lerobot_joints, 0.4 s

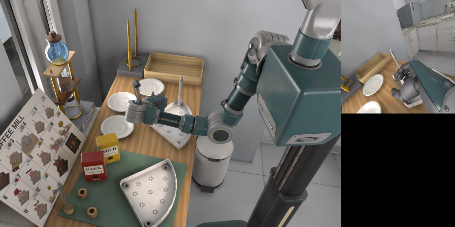R joints 13 -1 12 87 -70 -113 159, 389 -416 155, 12 -82 -55, -99 -15 0, 33, tips 15 23 124, 22 70 125, 4 71 125, -13 71 122, -28 70 110. Torso joints 895. Base. Camera 463 564 993, -12 -72 -69, -99 11 5
{"j1.pos": 12.7, "j2.pos": -1.2, "j3.pos": 12.3, "j4.pos": 87.5, "j5.pos": -69.5, "j6.pos": -113.2, "j7.pos": 158.6, "grip.pos": 34, "thumb_x.pos": 14.7, "thumb_y.pos": 22.7, "thumb_z.pos": 124.3, "index_x.pos": 22.3, "index_y.pos": 70.2, "index_z.pos": 125.4, "middle_x.pos": 3.9, "middle_y.pos": 70.6, "middle_z.pos": 125.4, "ring_x.pos": -12.9, "ring_y.pos": 71.0, "ring_z.pos": 121.5, "little_x.pos": -27.7, "little_y.pos": 69.7, "little_z.pos": 109.5, "t1.pos": 894.7, "forward.pos": 0.0, "left.pos": 0.0, "turn_left.pos": 0.0}

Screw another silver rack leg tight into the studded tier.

{"j1.pos": 12.7, "j2.pos": -1.1, "j3.pos": 12.3, "j4.pos": 88.0, "j5.pos": -69.7, "j6.pos": -113.4, "j7.pos": 158.1, "grip.pos": 33, "thumb_x.pos": 14.7, "thumb_y.pos": 23.2, "thumb_z.pos": 124.3, "index_x.pos": 22.1, "index_y.pos": 69.9, "index_z.pos": 125.4, "middle_x.pos": 3.8, "middle_y.pos": 70.3, "middle_z.pos": 125.5, "ring_x.pos": -12.7, "ring_y.pos": 71.6, "ring_z.pos": 121.5, "little_x.pos": -27.6, "little_y.pos": 72.2, "little_z.pos": 109.5, "t1.pos": 894.7, "forward.pos": 0.1, "left.pos": -0.2, "turn_left.pos": 0.0}
